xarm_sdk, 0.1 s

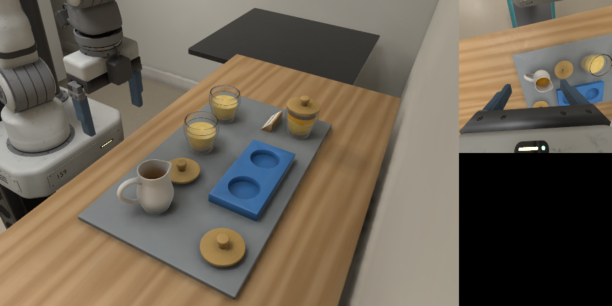R 424 -68 1034, -1 4 -100, 7 100 4, 100. Camera 856 -452 1394, -36 69 -62, 86 50 6
arm.set_servo_cartesian([423.9, -68.0, 1033.6, 177.7, -0.8, 175.9])
arm.set_gripper_position(769)

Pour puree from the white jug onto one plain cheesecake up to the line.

arm.set_servo_cartesian([425.2, -73.7, 1020.2, 170.9, -4.6, 163.2])
arm.set_gripper_position(684)
